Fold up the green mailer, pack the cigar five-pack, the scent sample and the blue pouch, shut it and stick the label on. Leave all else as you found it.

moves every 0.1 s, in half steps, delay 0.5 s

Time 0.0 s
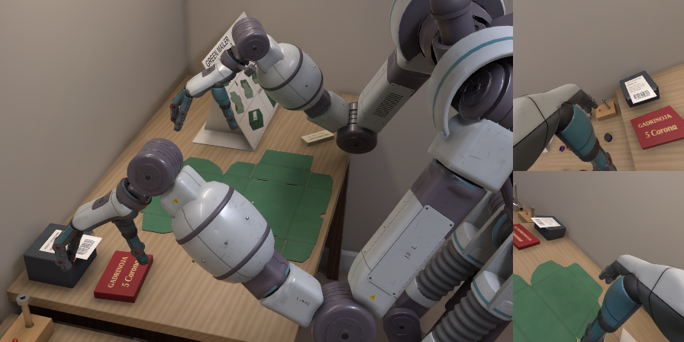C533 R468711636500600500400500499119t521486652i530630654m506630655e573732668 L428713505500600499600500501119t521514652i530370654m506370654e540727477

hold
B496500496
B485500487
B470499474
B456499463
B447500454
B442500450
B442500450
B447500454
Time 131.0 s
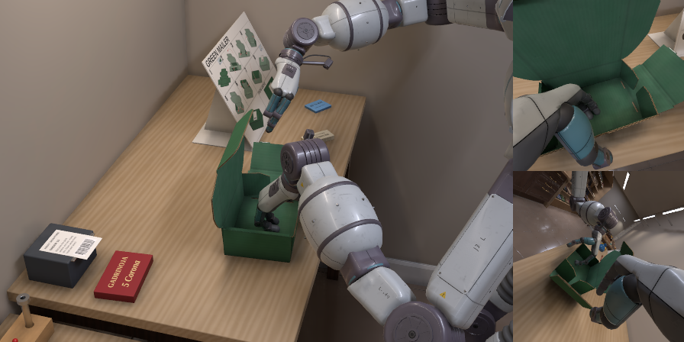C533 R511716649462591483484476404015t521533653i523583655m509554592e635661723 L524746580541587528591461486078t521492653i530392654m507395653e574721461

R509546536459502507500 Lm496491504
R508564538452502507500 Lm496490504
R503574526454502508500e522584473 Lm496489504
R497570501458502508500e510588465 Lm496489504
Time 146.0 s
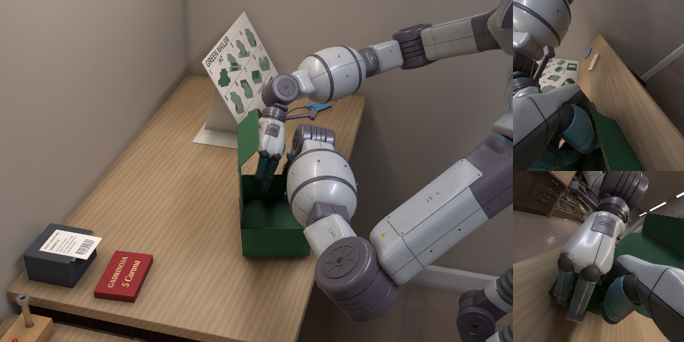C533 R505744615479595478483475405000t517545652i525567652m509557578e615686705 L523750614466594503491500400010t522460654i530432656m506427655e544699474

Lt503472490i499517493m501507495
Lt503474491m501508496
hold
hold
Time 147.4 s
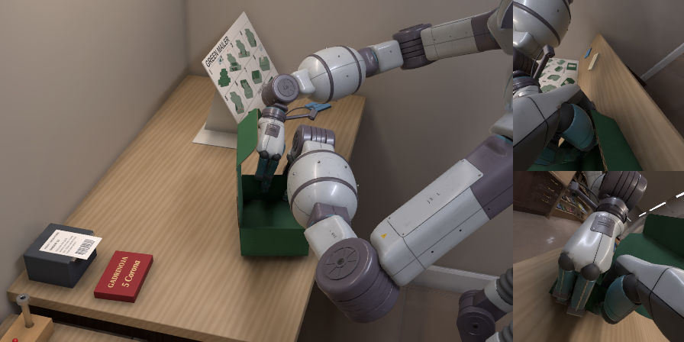C533 R505744615480595478483475405000t517545652i525568652m509556578e615686705 L523750613466594503491500400003t522455653i530431655m506432654e544699474

R500540500
R500546500
R500552500
R501558498 L500506500
R501558498
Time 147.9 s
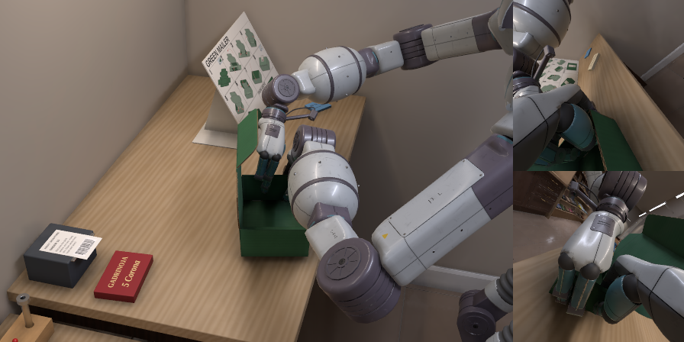C533 R505744615479595478483475405000t517545652i525567652m509557577e615687704 L523750613466594503491500400003t521455653i529431655m506432654e544699473

hold
hold
R501544498e499512493 L500502500
R501530498
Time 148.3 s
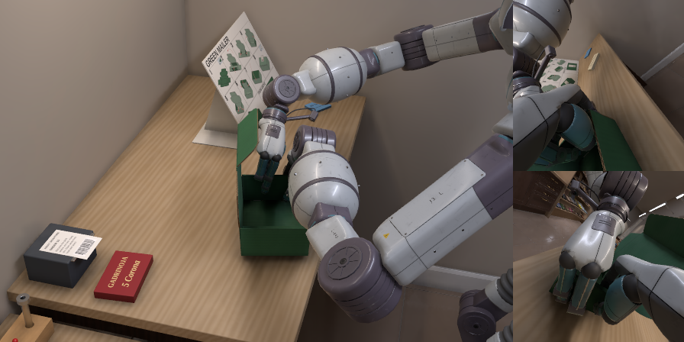C533 R505745615478595479483475405000t517545651i526567652m509558577e615687704 L523750613466594503491500400003t521455653i529431654m506432654e545699474

R500518500 L500500500
R503506504497502496500 L503498504498502499500
R506504519497508496500 L506498514500510500500t502475490i500517493m500507497e488486512
R512504535497516496500 L509498527500516500500
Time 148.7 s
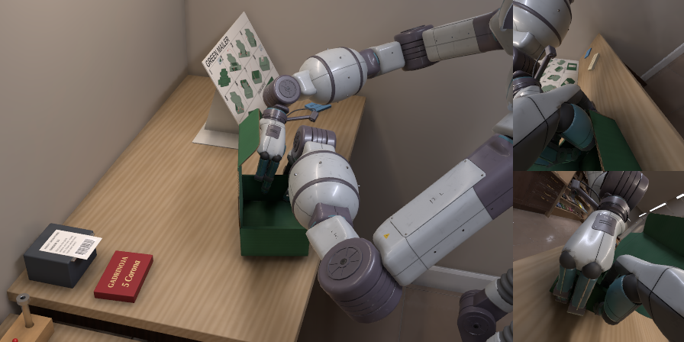C533 R505745615478595479483475405000t517545651i526568652m509558577e615687704 L523750613466594504491501400003t522455653i529431654m506432654e545699474

R513504546496520498500t507521493i502483493 L512498535500520500500
R516504550496520498500 L513500537500522500500
R515504552498522499500e545482527 L511500537500522500500
R514504545498522499500e541480525 L508500533500522500500
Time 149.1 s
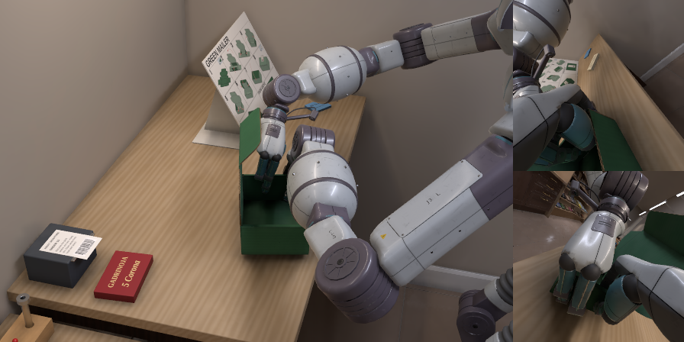C533 R506744616479596479482475405000t517546651i526568652m509557578e616686705 L523750614466594504490500401003t522456653i530431654m506432654e544699474

R509506527 L506500521500514500500
R505506509498504499500
R502506501
hold
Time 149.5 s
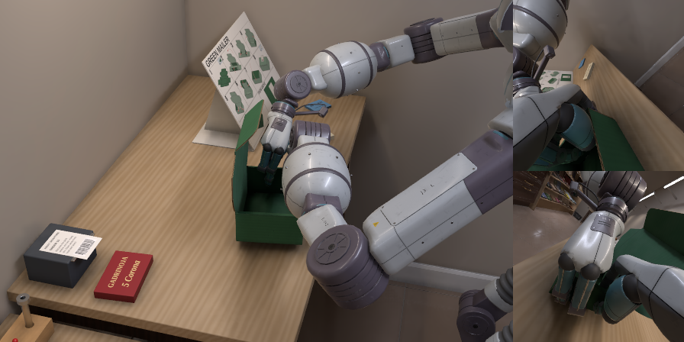C533 R509744626476595482468475409000t517546651i527569653m509556578e624684710 L526750622467594509475500403003t523456653i531431654m506432654e540696479

Rt505516495i501487495 Lt500481493i499513495m500504498
R502504501t502505499i500495499 Lt500493498i499504498m500501499
Rt500499500i500501500 Lt500501500i500499500m500499500
hold
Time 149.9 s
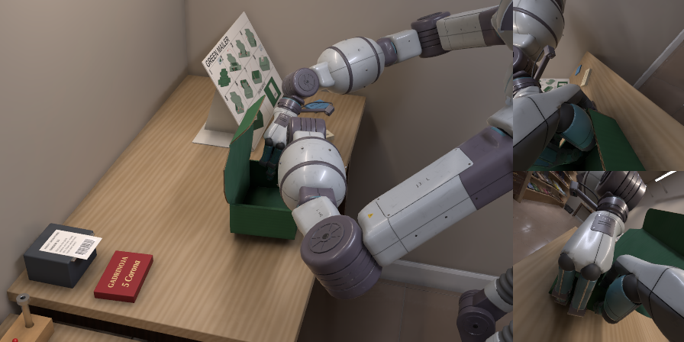C533 R510744630475595483460474412000t517546651i527569653m509556579e630681714 L527750625468594511468500405003t523456653i531431654m506432654e538694483

R499502502t501499500 Lt500501500m500499500
R499500502i500501500 Li500500499
R501494503t501498500i500503500 L501498498t500502500i500498500m500497500
R502474501t502491500i499509500m500500503 L505484498t499506500i500493500m500492500
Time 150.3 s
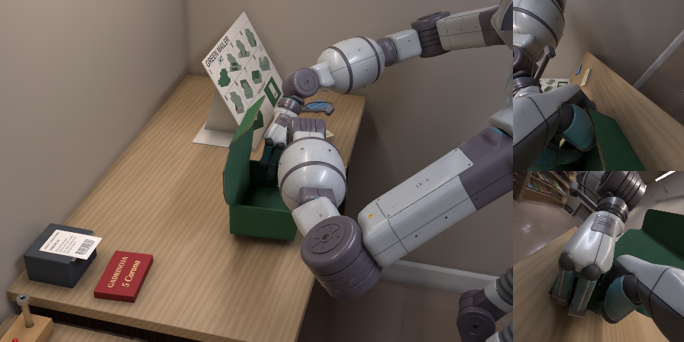C533 R510744630475595483460474412000t517546652i526569653m509556579e630681714 L527750625468594511468500405005t523456653i531430655m506432654e538694483

R500454500t503486501i497516501m500500507 L510468498t498510499i499488500m500489500
R500442500t503485501i496516501m500500507 L515454496t499510499i499488500m500488500
R504440502t502487501i496514501m500500507 L521446494t499510500i499489500m500489500
R504440511t501489501i498512501m500499506 L522440495t500510500i500491500m500489500
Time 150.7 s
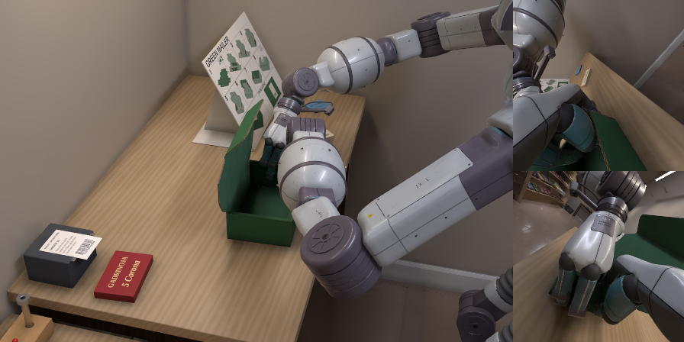C533 R510744630475595483460474412000t517544652i526571653m509556579e630681714 L527750625468594511467500405008t523458654i531429654m506430654e538694483

R507448521t501491500i499509500m500499505e508468515 L522438491t500510500i500490500m500489500
R512458530t501494500m500499504 L515440469499492497500t500511500i500490500m500489500
R517466533i500501500 L506444443502482496500t500511500i500489500m500489500
R527480527 L499452417503472495500t500511500i500489500m500489500e516482418
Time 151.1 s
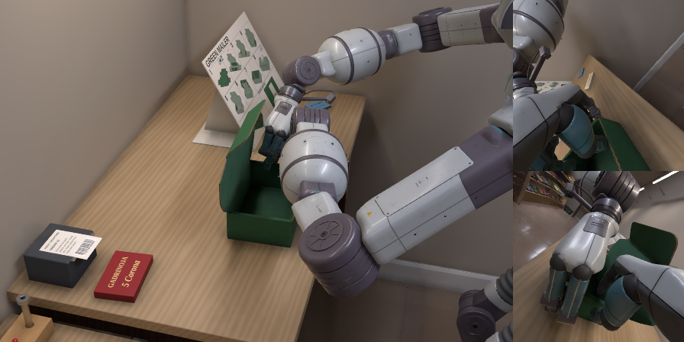C533 R510734630475595483460474412022t520529653i523588654m509556586e630678715 L529741625468594512467501405031t522468653i530416655m506418654e537692483

R529488519 L493454401504466493500t500511500i500489500m500489500
R520496510 L487458395505466494500t500511500i500489500m500489500
L480466395504464493500t500512500i500490500m500489500
L469478396504462493500t500512500i500490500m500489500
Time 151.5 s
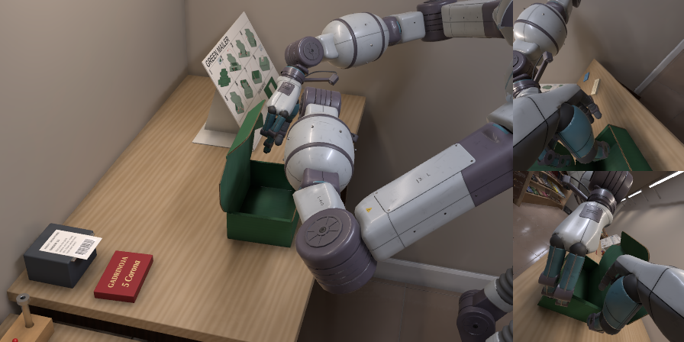C533 R512723636475595483460474412037t521519653i521599654m509554592e633671719 L533728620468594510471501404057t522481653i530404655m506403654e535688480

L457490397504460493500t500511500i500490500m500489500
L450494397504458493500t500510500i500489500m500490500e547470409
L448494397504458493500m500493500
L444496401505458494500
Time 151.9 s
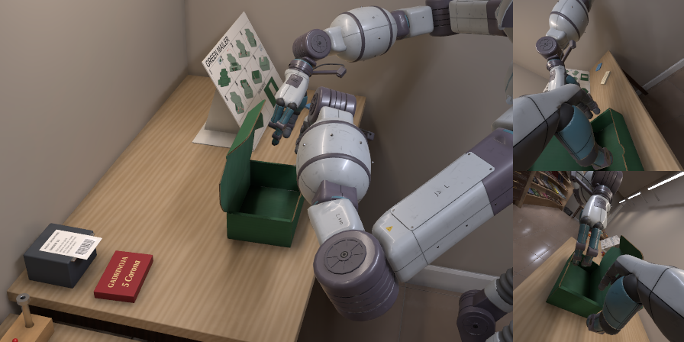C533 R517720639475595483461474412038t521518653i521598655m509554593e639669721 L531718598470595506496505400085t521495653i530389655m506389654e541684460

L438504405506458492500
L430508407504456491500
L426510410504456493500
L424512414504456493500e528476465
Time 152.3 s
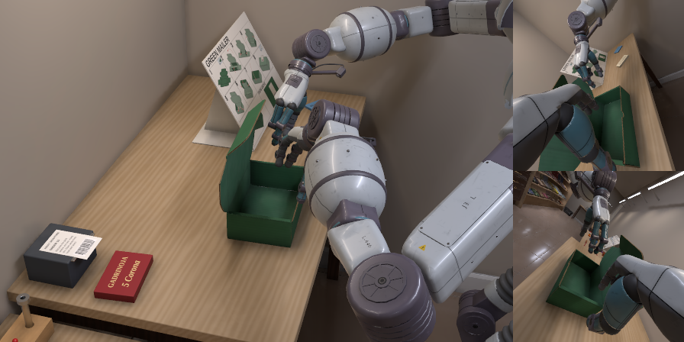C533 R517720639475595483460474412038t521518653i521598655m509554593e639669721 L522715575475597501527508404115t521510653i530374655m506375654e551679439

L421514421505456494500e519480474
L409518440504458495500
L400524460503462495500
L391524473503462495500
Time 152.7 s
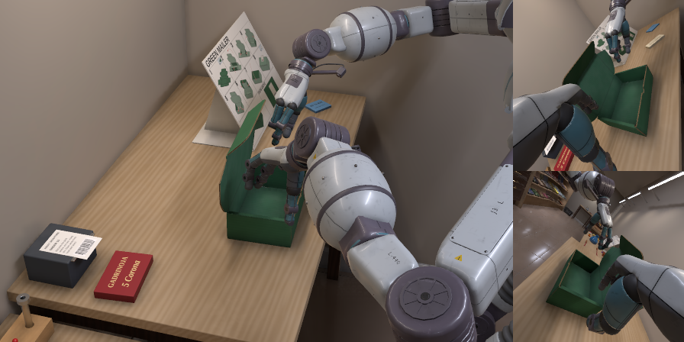C533 R517720639475595483461474412038t521518653i521598655m509554593e639669721 L508716555481598498557509418116t521511653i530374655m506373654e562673425

L387524480503462495500
L388524487504462495500e460530554
L388522492504462495500e456528563
L385522497504462495500e450530574
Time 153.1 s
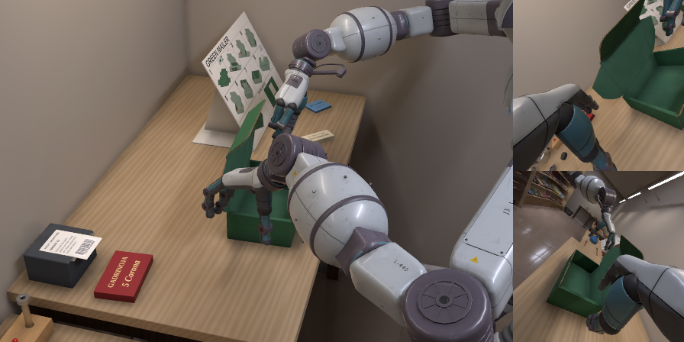C533 R517720639475595483460474412038t521518653i521598655m509554593e638669721 L490719539487599497580508441116t521511653i530374655m506373654e566670420

L385524503504462495500e446530583
L385524508503462495500e445526589
L394520508502464496500e448518588
L434512508500478500500
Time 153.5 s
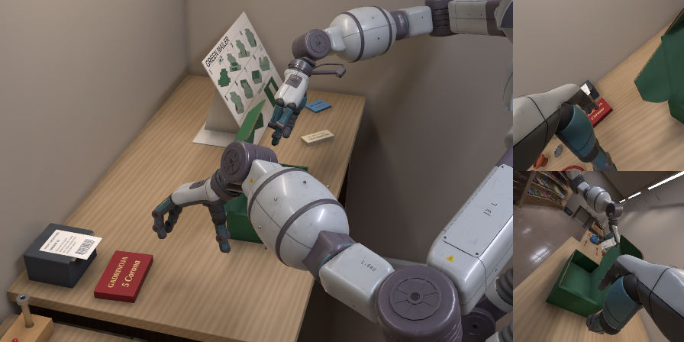C533 R517720639475595483460474412038t521518653i521598655m509554593e638669722 L466724534494600498594505467116t521511653i530374655m506373654e559676429

L479504506499492502500
hold
hold
hold
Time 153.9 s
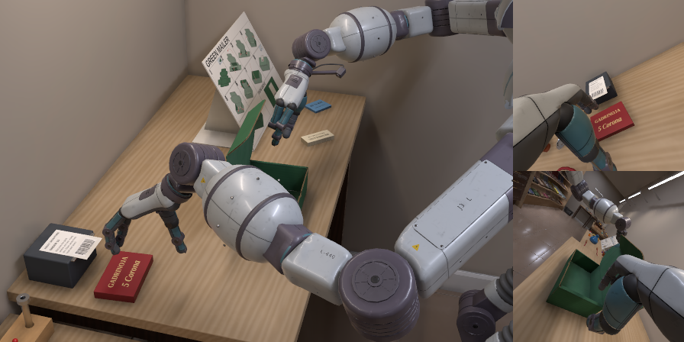C533 R517720639475595483460474412038t521518653i521598655m509554593e638669721 L441730534500600500600500495116t521511653i530374655m506373654e548681446

hold
R499502502 L496502503
R499500502
L499500502
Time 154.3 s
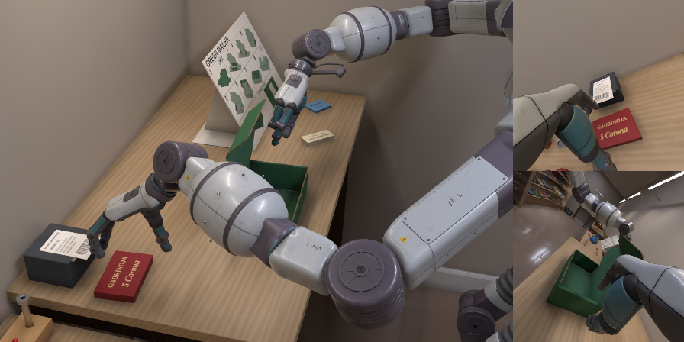C533 R517720639475595483461474412038t521518653i521598655m509554593e638669721 L436730534500600500600500502116t521511653i530374655m506373654e544683453

R500500500
hold
hold
Rt500499500i500502500m499500501
